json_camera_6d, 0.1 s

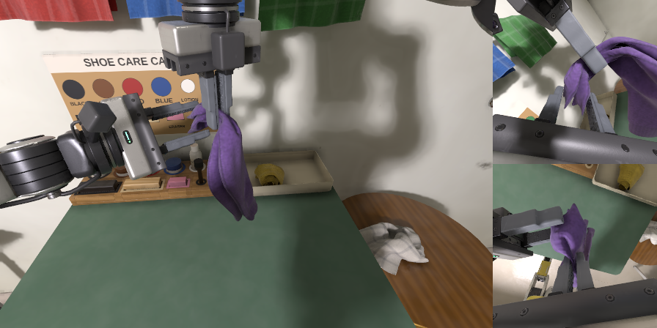R -40 -66 343, -1 81 59, 81 -34 47, 7. L -82 -70 386, 81 -34 47, 34 93 9, 38. Base. Head -8 36. Camera 1266, 0 -81 -59
{"right": {"position": [-0.040, -0.066, 0.343], "rotation": [-0.583, -0.484, 0.652, 0.812, -0.342, 0.472], "gripper": 0.007}, "left": {"position": [-0.082, -0.070, 0.386], "rotation": [0.468, -0.090, -0.879, 0.344, 0.935, 0.087], "gripper": 0.038}, "base": [0.000, 0.000, 0.000], "head": [-0.141, 0.629]}

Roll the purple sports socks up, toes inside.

{"right": {"position": [-0.041, -0.066, 0.342], "rotation": [-0.586, -0.483, 0.651, 0.811, -0.344, 0.474], "gripper": 0.006}, "left": {"position": [-0.082, -0.070, 0.386], "rotation": [0.468, -0.090, -0.879, 0.344, 0.935, 0.087], "gripper": 0.000}, "base": [0.000, 0.000, 0.000], "head": [-0.142, 0.631]}
